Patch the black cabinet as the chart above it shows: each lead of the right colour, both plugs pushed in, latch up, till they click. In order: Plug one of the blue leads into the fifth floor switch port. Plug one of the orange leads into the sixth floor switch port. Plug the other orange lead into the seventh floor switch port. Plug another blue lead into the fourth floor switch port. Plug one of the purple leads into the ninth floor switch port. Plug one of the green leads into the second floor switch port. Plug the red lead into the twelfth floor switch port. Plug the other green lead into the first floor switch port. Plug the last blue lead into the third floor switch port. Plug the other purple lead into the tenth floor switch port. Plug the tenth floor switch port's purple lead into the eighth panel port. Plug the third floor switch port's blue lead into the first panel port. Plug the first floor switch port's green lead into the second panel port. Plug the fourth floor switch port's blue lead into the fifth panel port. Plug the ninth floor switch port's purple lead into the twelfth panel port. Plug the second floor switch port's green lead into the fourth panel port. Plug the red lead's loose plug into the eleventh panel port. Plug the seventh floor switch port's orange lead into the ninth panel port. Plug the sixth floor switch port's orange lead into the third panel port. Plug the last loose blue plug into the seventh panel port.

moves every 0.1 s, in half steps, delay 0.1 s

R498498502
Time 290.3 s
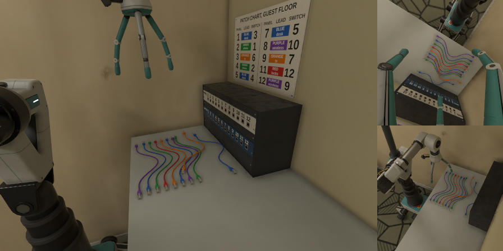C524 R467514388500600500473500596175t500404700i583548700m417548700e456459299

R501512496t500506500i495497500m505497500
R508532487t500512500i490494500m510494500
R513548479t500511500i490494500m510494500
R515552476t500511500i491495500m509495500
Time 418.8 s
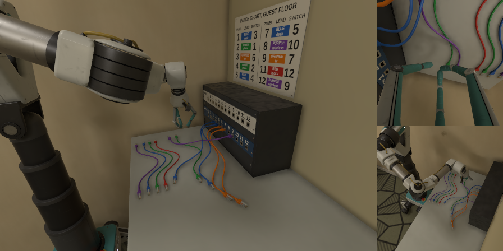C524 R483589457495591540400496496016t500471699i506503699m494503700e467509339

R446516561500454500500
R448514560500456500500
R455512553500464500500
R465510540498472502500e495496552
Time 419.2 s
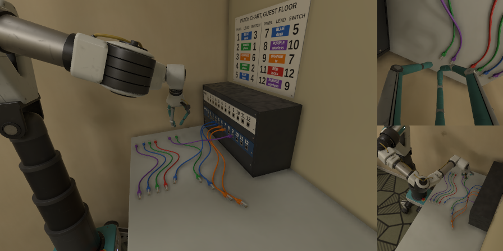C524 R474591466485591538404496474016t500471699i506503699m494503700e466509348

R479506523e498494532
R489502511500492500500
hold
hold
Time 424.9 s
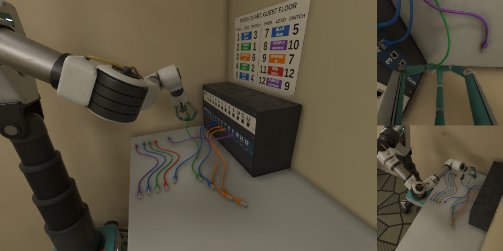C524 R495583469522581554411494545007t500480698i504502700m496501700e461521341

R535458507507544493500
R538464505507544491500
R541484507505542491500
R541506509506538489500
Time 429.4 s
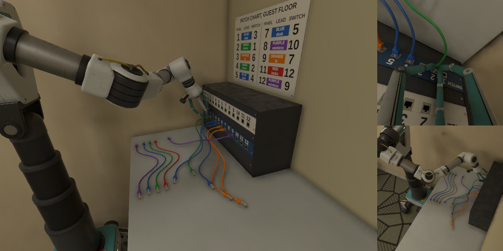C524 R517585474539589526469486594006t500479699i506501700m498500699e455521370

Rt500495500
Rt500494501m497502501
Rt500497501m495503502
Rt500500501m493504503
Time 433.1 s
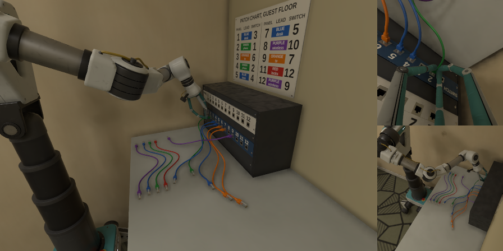C524 R515586473537591517457500591002t500485698i503498699m497499699e456518375

R524494503
R520496503
R512496500
R506498499
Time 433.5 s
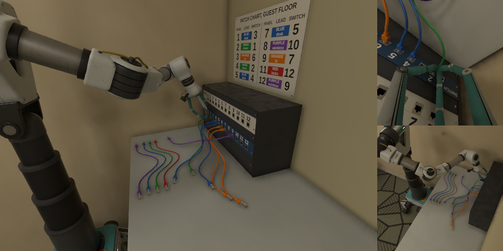C524 R516586473537591517458500591001t500485697i503499699m498499699e455517376

R500498498
R496498497
R496498497
R494498497
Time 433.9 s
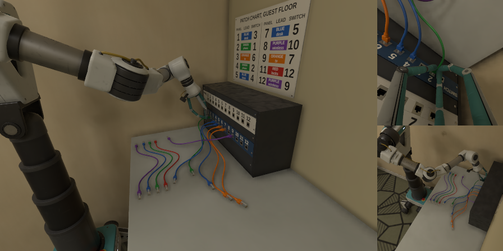C524 R515586472538591518458500591002t500485698i503498699m497499699e456518374

hold
hold
hold
Rt500486500i502505501m497504501
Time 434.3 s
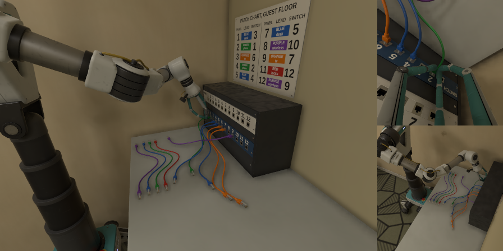C524 R515586472538591518457500591002t500485698i503498699m497499699e456518373

Rt500487499
R498498500500500500500t500488499
R498498500t500492501e504492501
Rt500498502
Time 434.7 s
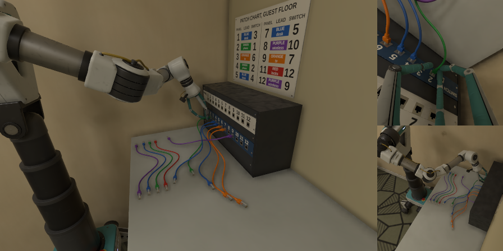C524 R515586472538591518457500590016t500471697i506503700m494503700e456518373

Rt500500502
hold
Rt500501501
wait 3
R484480500
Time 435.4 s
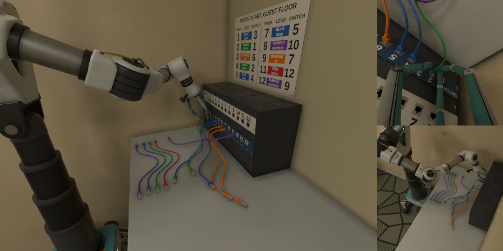C524 R515586472538591518457500590015t500471699i506503700m494503700e456517373

R468464498500498500500
R450454494500492500500
R439458488500482500500
R433476487500470500500
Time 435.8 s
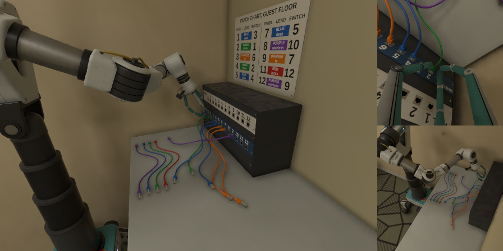C524 R510581471538591519455500589015t500471699i506503700m494503700e457517370

R433494485500462502500
R434508483500456502500
R435512485502454502500
R435514485502454502500
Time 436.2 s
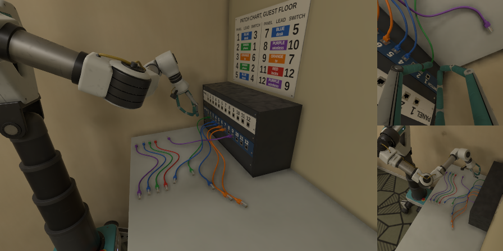C524 R497580469531591528434499575015t500471699i506503700m494503700e460520358

R437512486500454502500
R437514486500454502500
R437514488500454502500
R437514488500454502500
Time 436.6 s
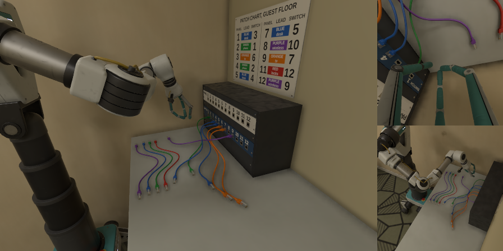C524 R486583466522591536416499555015t500471699i506503700m494503700e460521350

R439512488500454502500
R439514486500454502500
R439514488500454502500
R439514488500454502500
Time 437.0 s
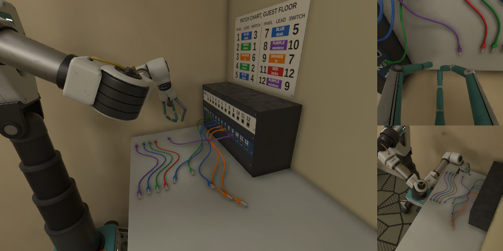C524 R475585464511591540405498530015t500471699i506503700m494503700e461521344

R439512490500454502500
R439512490500454502500
R439512490500454502500
R439512490500454502500
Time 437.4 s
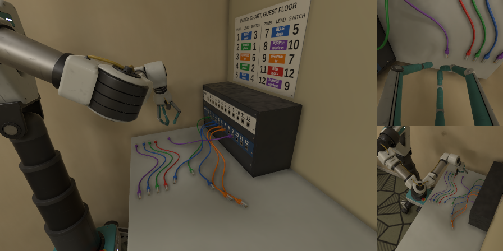C524 R464588462499591541400497503015t500471699i506503700m494503700e462520341

R441514490500454502500
R441514490498454502500
R441514490498454502500
R439512492498454502500
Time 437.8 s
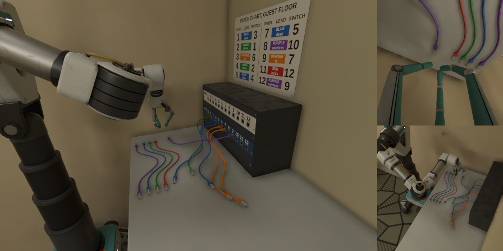C524 R454590460487591539403496476015t500471699i506503700m494503700e463518341

R441512492498456502500
R448510495500462502500
R460508497500470502500
R476504499
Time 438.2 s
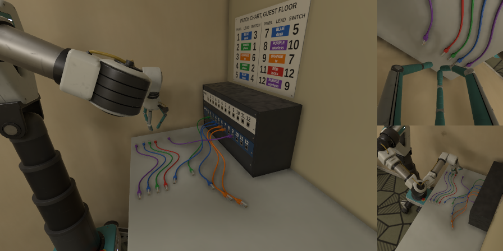C524 R445592459477591534411495454015t500471699i506503700m494503700e463517343

hold
hold
hold
R503512490
R509528481
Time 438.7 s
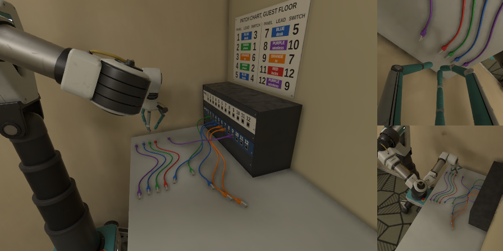C524 R443593458476591533413495451015t500471699i506503700m494503700e463517343

R514544472
R514552470
R511550477
R506544485500502500500
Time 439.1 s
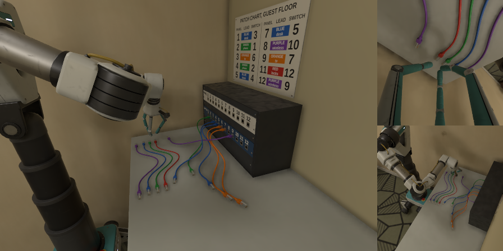C524 R445599454476591533413495452015t500471699i506503700m494503700e462519339

R503526494
hold
hold
hold
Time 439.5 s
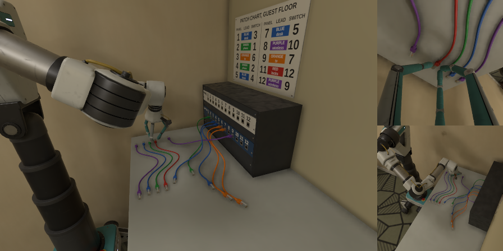C524 R447605452476591534412494452015t500471699i506503700m494503700e461522338

R498506502
R497512504
R497518504498498498500
R497516504
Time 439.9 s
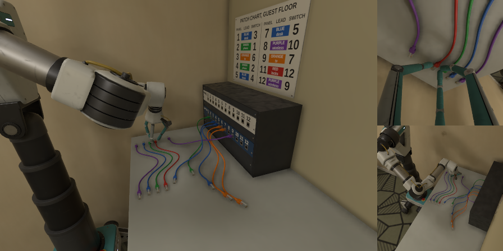C524 R447607452476591533412495452015t500471699i506503700m494503700e460523338

R498510502
hold
R498502500
Ri501501499
Rt500499500i502501499
hold
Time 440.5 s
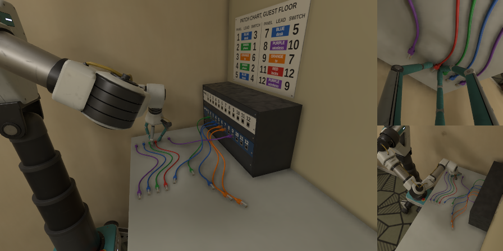C524 R447608453477591533413495452015t500472699i505503699m494503700e460523339

Rt500504500i497498500m504498499
Ri498498501
Ri497498501
Rt500504500i497498500
